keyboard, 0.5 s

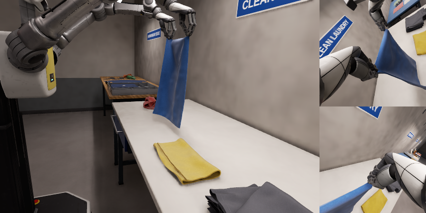R 139 -119 986, 23 97 8, 80 -14 -58, 0, tips 17 41 134, 23 50 134, 9 53 136, -11 51 131. L 53 -120 1216, 23 97 8, -80 14 59, 0, tips 17 -39 136, 24 -51 135, 5 -54 135, -11 -52 131. Base. Camera 1227, 1 24 97, 100 -3 0

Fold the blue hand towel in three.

R> d1 r12 w1 l1 thumb 0 0 1 L> d3 r13 w2
